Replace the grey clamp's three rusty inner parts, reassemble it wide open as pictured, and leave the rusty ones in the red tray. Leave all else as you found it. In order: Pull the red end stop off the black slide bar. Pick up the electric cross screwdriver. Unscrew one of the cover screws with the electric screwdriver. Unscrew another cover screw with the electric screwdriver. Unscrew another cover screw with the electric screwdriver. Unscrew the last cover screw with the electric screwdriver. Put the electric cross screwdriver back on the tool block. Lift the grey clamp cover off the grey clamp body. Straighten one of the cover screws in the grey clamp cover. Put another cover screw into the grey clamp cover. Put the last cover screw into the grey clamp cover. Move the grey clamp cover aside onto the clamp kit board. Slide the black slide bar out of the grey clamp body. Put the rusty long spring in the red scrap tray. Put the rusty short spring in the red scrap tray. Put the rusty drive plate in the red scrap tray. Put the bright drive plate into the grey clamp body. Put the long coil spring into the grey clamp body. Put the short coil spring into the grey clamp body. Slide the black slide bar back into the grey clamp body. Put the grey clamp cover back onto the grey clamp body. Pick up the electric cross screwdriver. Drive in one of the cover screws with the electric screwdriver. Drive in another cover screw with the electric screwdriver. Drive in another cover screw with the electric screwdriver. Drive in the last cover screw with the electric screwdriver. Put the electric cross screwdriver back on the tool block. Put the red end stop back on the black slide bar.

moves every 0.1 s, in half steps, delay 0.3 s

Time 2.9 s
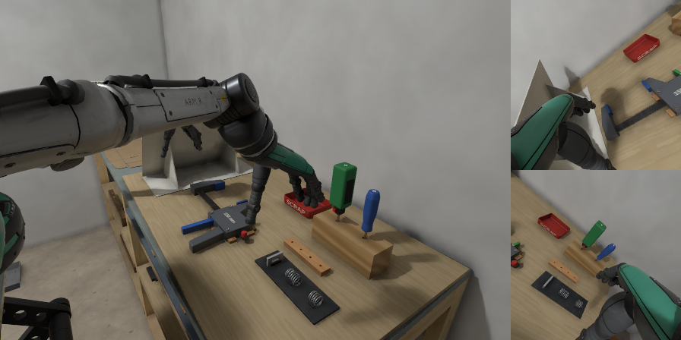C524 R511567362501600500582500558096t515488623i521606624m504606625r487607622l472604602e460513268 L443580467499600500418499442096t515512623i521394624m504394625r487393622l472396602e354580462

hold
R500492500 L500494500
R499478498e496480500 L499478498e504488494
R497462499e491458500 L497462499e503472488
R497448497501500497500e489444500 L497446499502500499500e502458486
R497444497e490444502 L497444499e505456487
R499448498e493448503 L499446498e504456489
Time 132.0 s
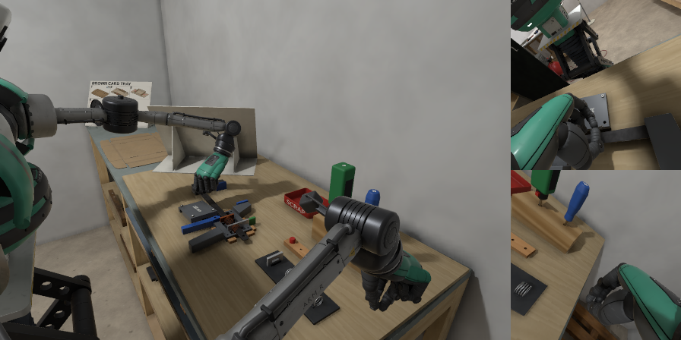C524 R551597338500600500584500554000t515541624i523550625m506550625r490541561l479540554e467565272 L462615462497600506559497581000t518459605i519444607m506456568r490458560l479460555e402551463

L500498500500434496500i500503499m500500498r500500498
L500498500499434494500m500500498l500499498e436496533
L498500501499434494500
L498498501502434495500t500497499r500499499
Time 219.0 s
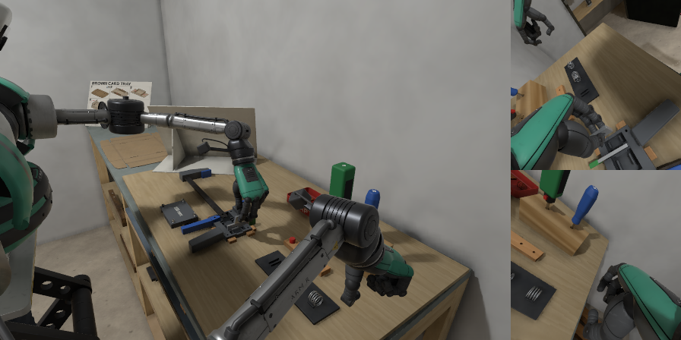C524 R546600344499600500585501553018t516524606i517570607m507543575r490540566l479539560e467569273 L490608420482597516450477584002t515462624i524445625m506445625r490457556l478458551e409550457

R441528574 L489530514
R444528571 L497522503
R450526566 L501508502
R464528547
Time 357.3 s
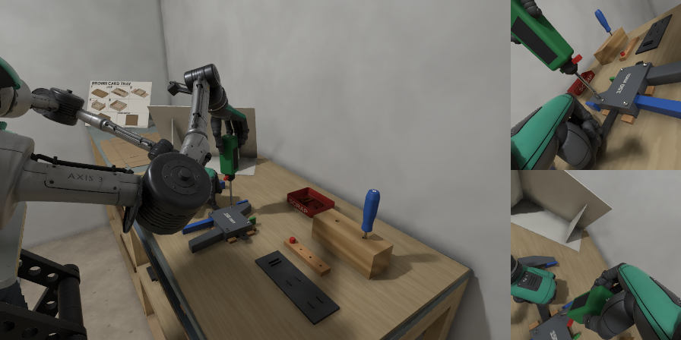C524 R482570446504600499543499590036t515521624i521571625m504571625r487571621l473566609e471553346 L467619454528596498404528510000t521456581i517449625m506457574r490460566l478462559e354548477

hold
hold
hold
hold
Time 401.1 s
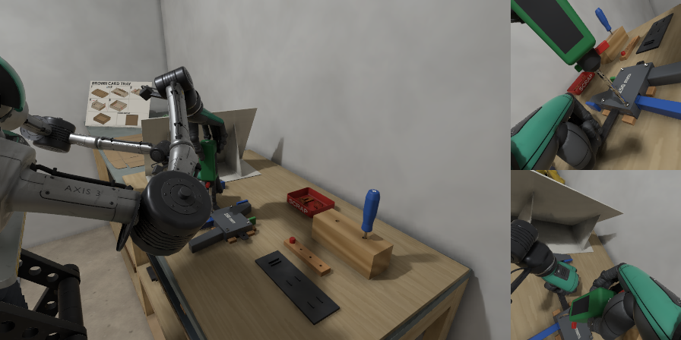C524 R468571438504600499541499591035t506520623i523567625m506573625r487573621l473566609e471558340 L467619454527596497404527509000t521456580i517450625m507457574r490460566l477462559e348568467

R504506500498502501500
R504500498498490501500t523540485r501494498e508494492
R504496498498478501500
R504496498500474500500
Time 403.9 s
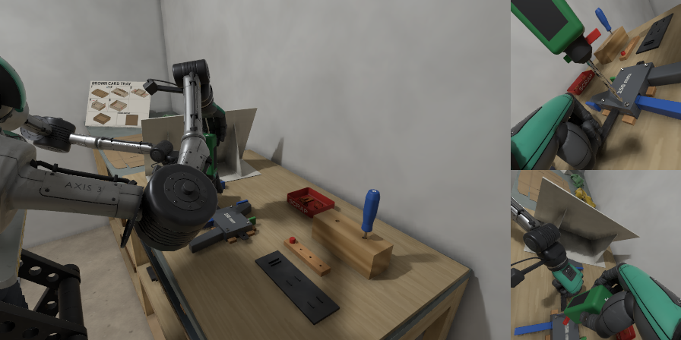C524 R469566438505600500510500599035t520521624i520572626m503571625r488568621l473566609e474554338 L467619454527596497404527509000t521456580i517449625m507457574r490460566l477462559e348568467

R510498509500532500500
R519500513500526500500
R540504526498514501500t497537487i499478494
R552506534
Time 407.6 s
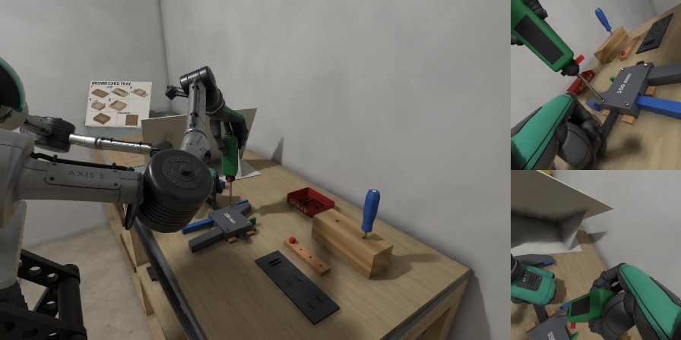C524 R482571446508600498544498590035t504519623i522567625m506573625r487572621l473566609e471552346 L467619454527596497404527509000t521456580i517449625m507457574r490460566l477462559e348568467

R504504498498494501500t524542485i498486496
R504500498497482499500
R505498498499476498500
R504498498500474500500
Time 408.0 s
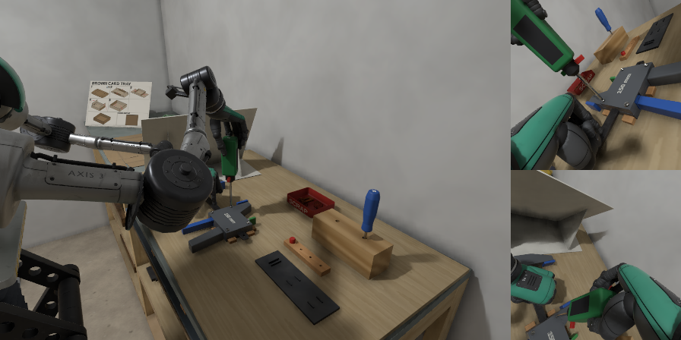C524 R482571446508600498544498590036t506519624i522567625m505573625r487571621l473566609e471552346 L467619454527596497404527509000t521456580i517449625m507457574r490460566l477462559e348568467

R502498499500474500500t519539485i497483495r501493498 Li499495501
R502498499500476500500
R500496500502482499500t514537486m499487496
R500494500502490499500
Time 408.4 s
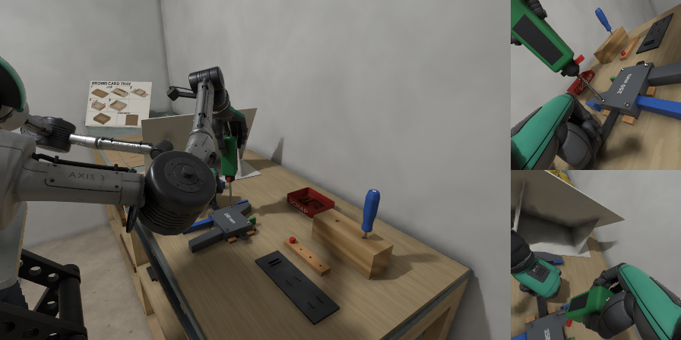C524 R483571446508600499523499597036t515520625i522570626m505573626r487569621l473566609e472552344 L467619454527596497404527509000t521456580i517450625m507457574r490460566l477462559e348568467

R500490500502494499500t510536487
R500490500500494500500
R500488500500492500500t508535487m500489496
R500488500502490499500 Li499494501
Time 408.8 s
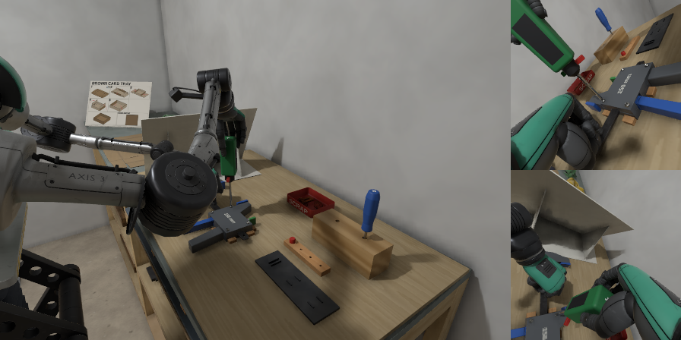C524 R483570445508600500509499600036t520520625i521571626m504571625r487567621l473566609e473552343 L468619454527596497404527509000t521456580i517450625m507457574r490460566l477462559e348568467

R500488500502490499500t505534488r501496499
R498488501502492499500
R498488501t503534488i500480494
Rt501534488r501496499 Li499493501
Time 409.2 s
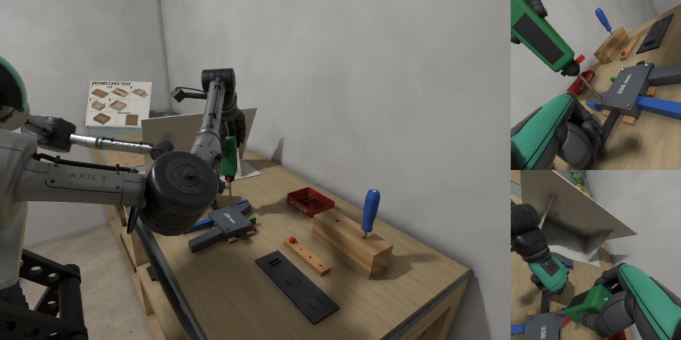C524 R483570445508600501501499600035t522521624i520572626m503571625r487566620l473566609e473551343 L468619454527596497404527509000t521456580i517451625m507457574r490460566l477462559e348568467

hold
Rt500534488
R498490501500500500500t499533488 Li499493501
R499492498500496500500
R499494498499492498500t498533489 Li499493501
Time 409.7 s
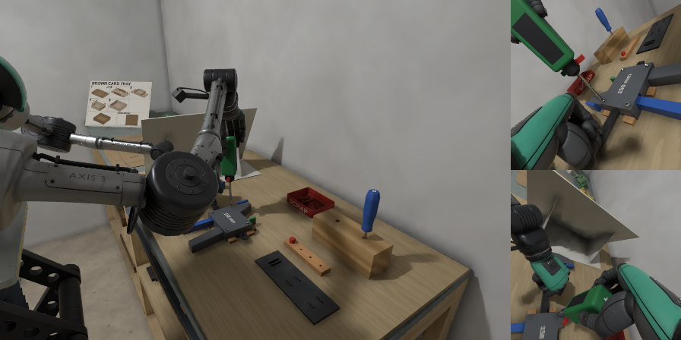C524 R483570445508600501498499600035t522521624i521572626m503571625r487566621l473566609e473551343 L468619454527596497404527510000t521456580i517450625m507457574r490460566l477462559e348568467

R501506497497490499500t497535488i500478494r501496499 Li499493501
R502504499500486500500
R503502501501486502500
R502500499500486500500t496535488
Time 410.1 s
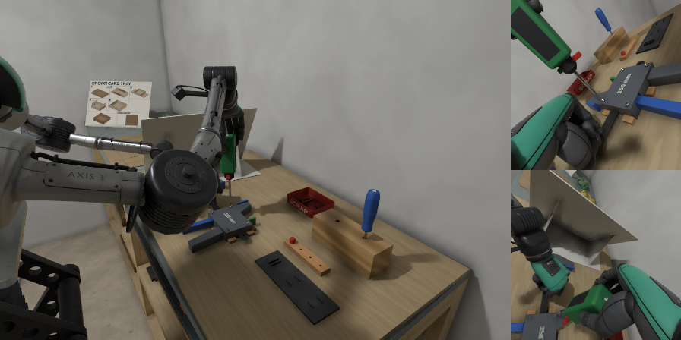C524 R482569445509600502495498600035t522521624i521572626m503570625r487565621l473566609e473551343 L467619454527596497404527509000t521456580i517449625m507457574r490460566l477462559e348568467

hold
R502498499500496500500 Li499494501
R503500501t496535488i499479494
hold
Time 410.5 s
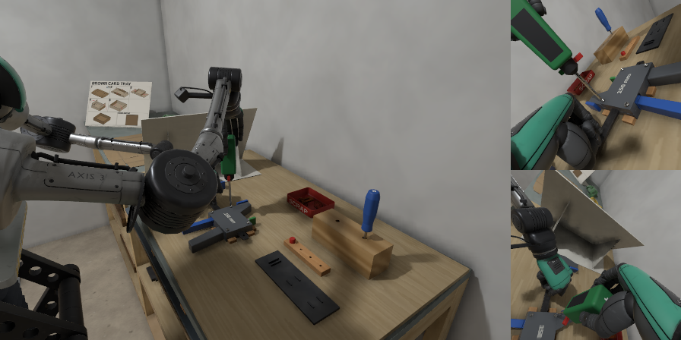C524 R482569445508600503485498599035t521521624i522572626m503571625r487566621l473566609e473551343 L467619454527596497404527509000t521456580i517449625m507457574r490460566l477462559e348568467

R501498502
R502488499498506501500t496535488i499480494
R504480498498512501500
R505482498500522500500
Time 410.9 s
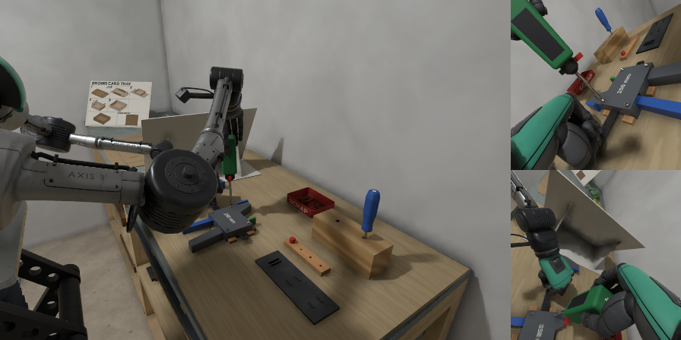C524 R482569445508600503483498599036t519521625i522571626m503571625r487567621l473566609e473551343 L467619454527596497404527509000t521456580i517449625m507457574r490460566l477462559e348568467

R506492495500532500500
R506496495500538500500
R506496495500538500500
R506496495500538500500
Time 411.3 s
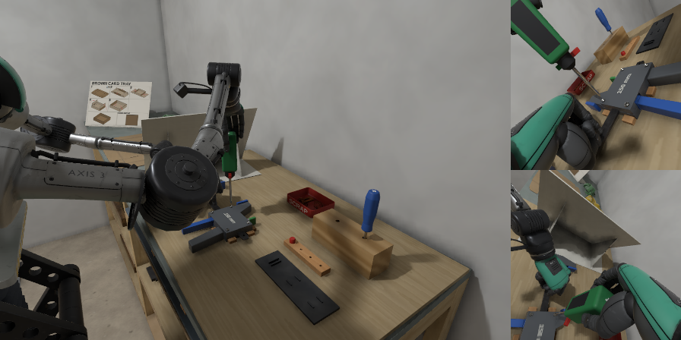C524 R483567444508600502492499600036t517520625i522571626m503571625r487568621l473566609e474550343 L467619454527596497404527509000t521456580i517449625m507457574r490460566l477462559e348568467

R508498494500538500500t497536487m501488496r502493498e502494499
R508498494500538500500e503492501 Li499494501
R509496491500538500500
R518500477498528501500
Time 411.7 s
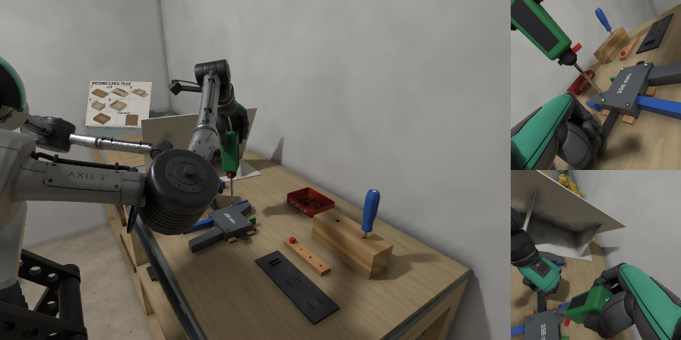C524 R484566443508600500520499598036t517520625i522571626m503571625r487568621l473566609e474550342 L467619454527596497404527509000t521456580i517449625m507457574r490460566l477462559e348568467

R529500461498516501500
R540504443
R543506435
R539506441500500500500
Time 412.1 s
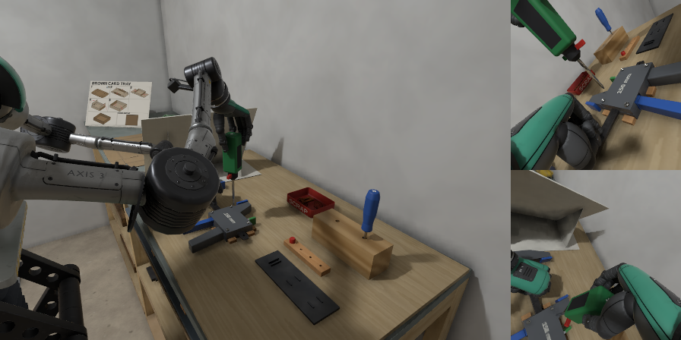C524 R486566440508600498544499590036t515520624i522570625m504571625r487568621l473566609e474550341 L467619454527596497404527509000t521456580i517449625m507457574r490460566l477462559e348568467

R531504456
R517502475
hold
hold
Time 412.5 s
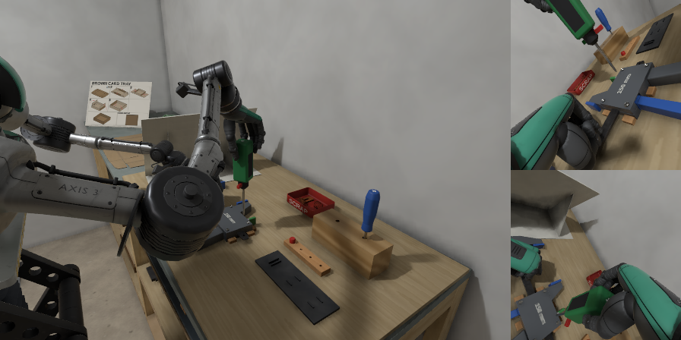C524 R494567427508600497547499588036t515520624i522570625m504571625r487568621l473566609e477552330 L467619454527596497404527509000t521456580i517449625m507457574r490460566l477462559e348568467

hold
hold
R501500502499502498500
hold
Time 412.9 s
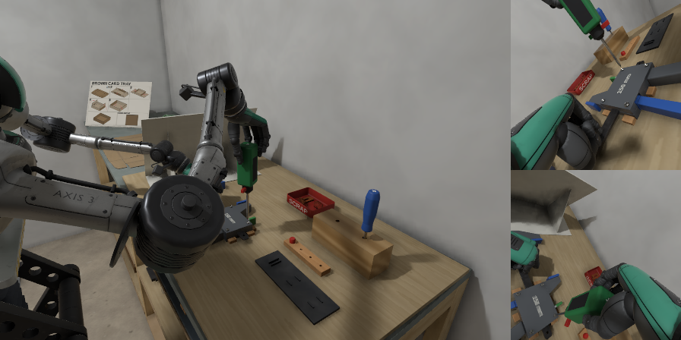C524 R496568424508600497547499588036t515520624i522570625m504571625r487568621l473566609e478553326 L467619454527596497404527509000t521456580i517449625m507457574r490460566l477462559e348568467

R501502502500502500500
R502504499
R502508499t500537487r502492497
R503510501
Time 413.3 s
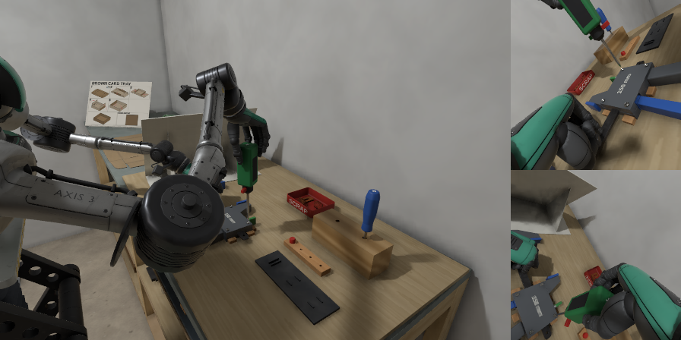C524 R496568424509600497547499588036t515520624i522570625m504571625r487568621l473566609e478553326 L467619454527596497404527509000t521456580i517449625m507457574r490460566l477462559e348568467

R501512502
R501512502 Li499495501
R501514502r501493498
R503518501
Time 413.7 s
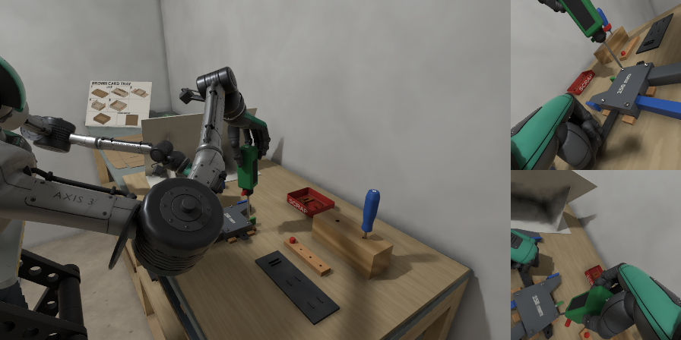C524 R496570424508600497548499588036t515520624i522570625m504571625r488569621l473566609e477554326 L467619454527596497404527509000t521456580i517449625m507457574r490460566l477462559e348568467

R503520501
hold
Rt501539486
R504518498498500501500
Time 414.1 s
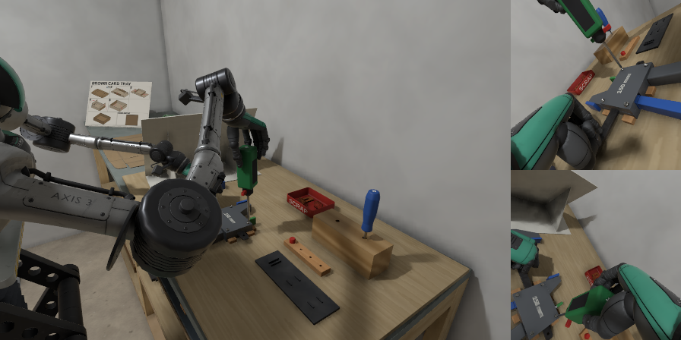C524 R496570424509600498548498588036t515520624i522570625m504571625r487569621l473566609e477554326 L467619454527596497404527509000t521456580i517449625m507457574r490460566l477462559e348568467

hold
Li500496500
R504518500
hold
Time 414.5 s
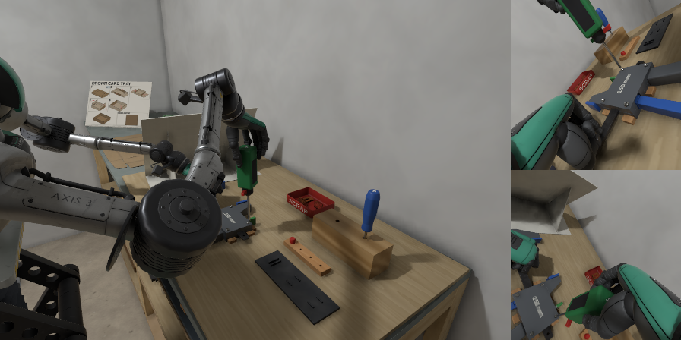C524 R496570424509600498548497588036t515520624i522570625m504571625r487568620l473566609e477554326 L467619454527596497404527509000t521456580i517449625m507457574r490460566l477462559e348568467

hold
Li499497500
Ri498480494
hold
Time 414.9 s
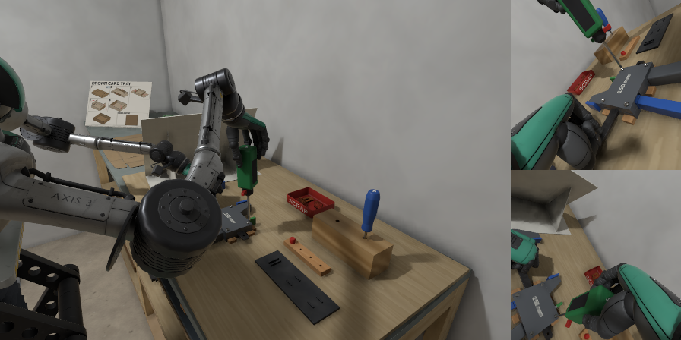C524 R496570424509600498548497588036t515520624i522570625m504571625r487569620l473566609e477554326 L467619454527596497404527509000t521456580i517449625m507457574r490460566l477462559e348568467

hold
hold
hold
hold
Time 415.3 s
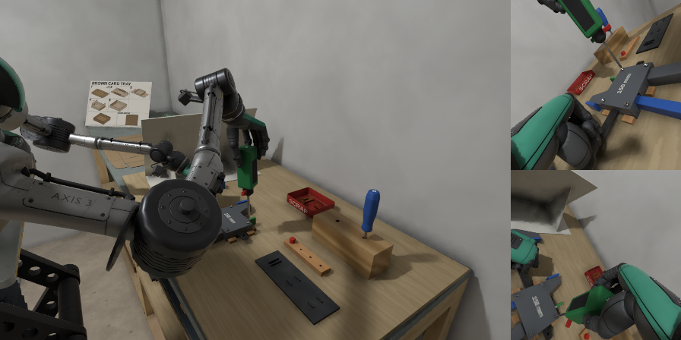C524 R496570424509600498548497588036t515520624i521570625m504571625r487568620l473566609e477554326 L467619454527596497404527509000t521456580i517449625m507457574r490460566l477462559e348568467

Li500498500
hold
hold
hold
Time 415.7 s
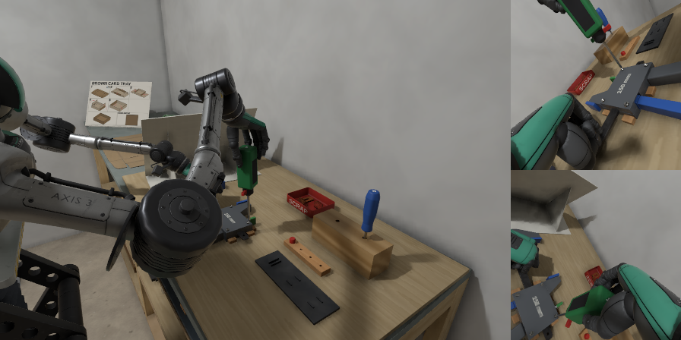C524 R496570424509600498548498588036t515520624i521570625m504571625r487568620l473566609e477554326 L467619454527596497404527509000t521456580i517449625m507457574r490460566l477462559e348568467

hold
hold
hold
hold
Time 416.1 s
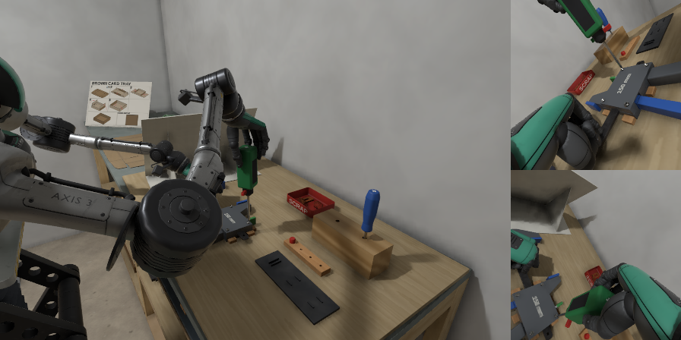C524 R496570424509600498548498588036t515520624i521570625m504571625r487568620l473566609e477554326 L467619454527596497404527509000t521456580i517449625m507457574r490460566l477462559e348568467

hold
hold
hold
hold
